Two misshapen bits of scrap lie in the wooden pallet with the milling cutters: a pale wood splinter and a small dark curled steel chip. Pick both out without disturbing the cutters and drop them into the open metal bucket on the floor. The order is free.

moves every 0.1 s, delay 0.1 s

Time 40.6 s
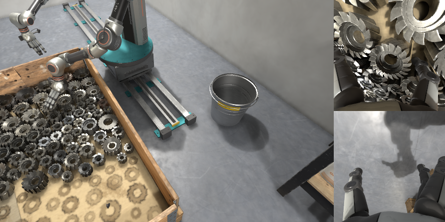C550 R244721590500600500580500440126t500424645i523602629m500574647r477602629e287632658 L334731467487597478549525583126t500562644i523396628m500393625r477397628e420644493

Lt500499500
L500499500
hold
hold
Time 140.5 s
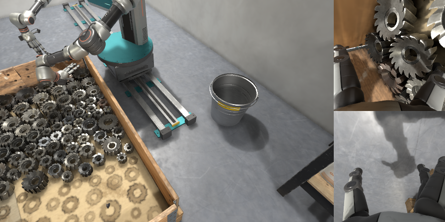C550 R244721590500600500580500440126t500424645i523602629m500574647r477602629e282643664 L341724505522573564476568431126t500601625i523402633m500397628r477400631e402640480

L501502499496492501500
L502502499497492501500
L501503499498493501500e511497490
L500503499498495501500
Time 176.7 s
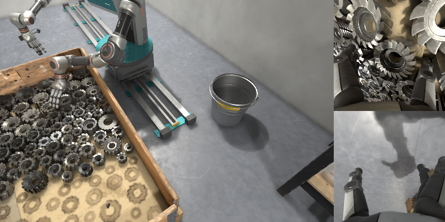C550 R244721590500600500580500440126t500424645i523602629m500574647r477602629e282643664 L335731465488591461525541588126t500586640i523420643m500420643r477419643e424657480

Lt500501499
Lt500501499
Lt500502499
Lt500502498
Lt500502499
Lt500502499
Lt500501499
hold
Lt500494504i500499500m500498499r500498499
Lt500494504i500496498m500496498r500496498
Li500496498m500496498r500496498
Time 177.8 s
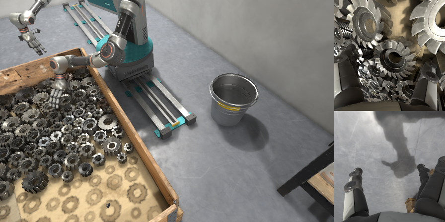C550 R244721590500600500580500440126t500424645i523602629m500574647r477602629e282643664 L335731465488591461525541588126t500587639i523419643m500419643r477419642e424657480

Li500496498m500496498r500496498
Lt500497501i500496498m500496498r500496498
Lt500499501i500496498m500496498r500496498
Lt500500499i500496498m500496498r500496498
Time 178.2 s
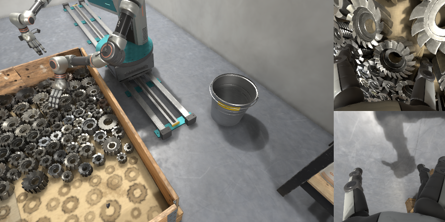C550 R244721590500600500580500440126t500424645i523602629m500574647r477602629e282643664 L335731465488591461525541588126t500582642i523415641m500415641r477414640e424657480

Lt500501499i500496498m500496498r500496498
Lt500501499i500496497m500496497r500496497
Lt500499500i500496497m500496497r500496497
Lt500498501i500496497m500496497r500496497
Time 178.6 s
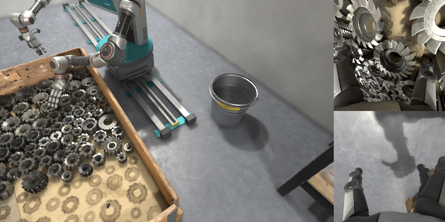C550 R244721590500600500580500440126t500424645i523602629m500574647r477602629e282643664 L335731465488591461525541588126t500583641i523410638m500410638r477410638e424657480

Li500496497m500496497r500496497
Lt500497501i500496497m500496497r500496497
Lt500498501i500496497m500496497r500496497
Lt500498501
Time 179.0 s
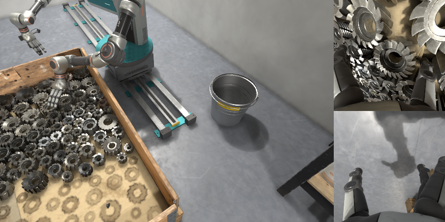C550 R244721590500600500580500440126t500424645i523602629m500574647r477602629e282643664 L335731465488591461525541588126t500581642i523405634m500405635r477405634e424657480

Lt500498501
Lm500498499r500498499
Lt500498501
Lm500499499r500498499
Lm500498498r500498498
Lr500497498
Lm500499500r500497498
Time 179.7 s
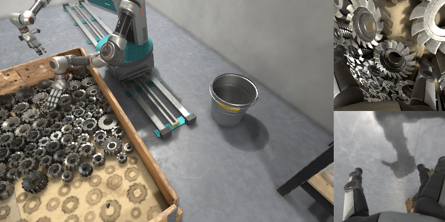C550 R244721590500600500580500440126t500424645i523602629m500574647r477602629e282643664 L335731465488591461525540588126t500580642i523403633m500402632r477400631e424657479

hold
L500501500i500496498m500497498r500499499
Lm500496497
L500502500501500499500i500495497r500498498
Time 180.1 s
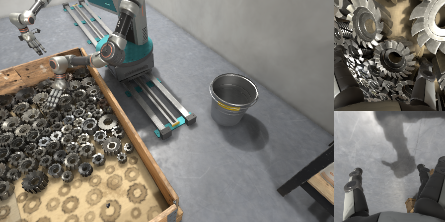C550 R244721590500600500580500440126t500424645i523602629m500574647r477602629e282643664 L335731465488591461525540588126t500580642i523401632m500399630r477397629e424657480

Li500497497
L500502500
L500502500500500500500i500498498
Li500495495
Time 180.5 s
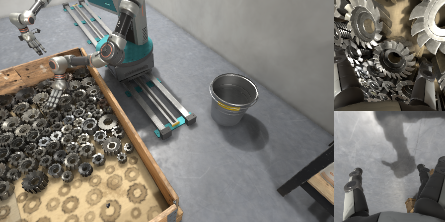C550 R244721590500600500580500440126t500424645i523602629m500574647r477602629e282643664 L335731465489592462526539588126t500579643i523399631m500396628r477397629e424657480

hold
Li500496496
L500501500
hold
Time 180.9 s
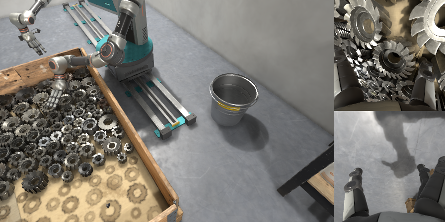C550 R244721590500600500580500440126t500424645i523602629m500574647r477602629e282643664 L335731465489592463526538589126t500579643i523398629m500396628r477397629e423657480

hold
hold
hold
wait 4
L500501501500500500500
